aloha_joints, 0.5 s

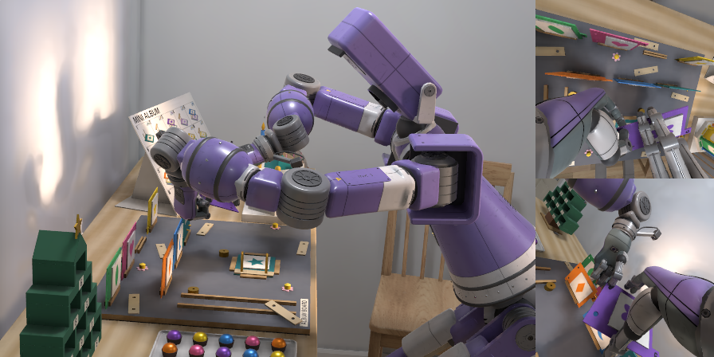R joints 138 22 -99 117 38 -71 76, 547 70 186, 44 0 -90, 78 49 38, 96, tips 15 -12 123, 23 106 124, 6 106 125, -10 40 66. L joints 119 36 -73 63 116 -100 74, 551 118 179, -61 -72 -33, -38 -10 92, 0, tips 17 -39 106, 19 -51 108, 7 -45 63, -10 -43 56. Torso joints 328. Base. Camera 365 1854 763, 4 -96 -28, -100 -5 6
[2.081, 0.627, -1.274, 1.096, 2.028, -1.748, 1.290, 0.00, 0.017, -0.039, 0.106, 0.019, -0.051, 0.108, 0.007, -0.045, 0.063, -0.010, -0.043, 0.056, 2.406, 0.380, -1.727, 2.043, 0.672, -1.243, 1.326, 1.00, 0.015, -0.012, 0.123, 0.023, 0.106, 0.124, 0.006, 0.106, 0.125, -0.010, 0.040, 0.066, 0.328, 0.000, 0.000, 0.000]

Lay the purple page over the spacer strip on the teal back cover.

[2.081, 0.628, -1.274, 1.096, 2.028, -1.748, 1.289, 0.00, 0.020, -0.057, 0.095, 0.023, -0.035, 0.095, 0.007, -0.045, 0.062, -0.010, -0.042, 0.056, 2.398, 0.380, -1.731, 2.039, 0.659, -1.238, 1.326, 0.95, 0.015, -0.007, 0.124, 0.023, 0.098, 0.125, 0.006, 0.101, 0.125, -0.010, 0.040, 0.066, 0.328, 0.000, 0.000, 0.000]
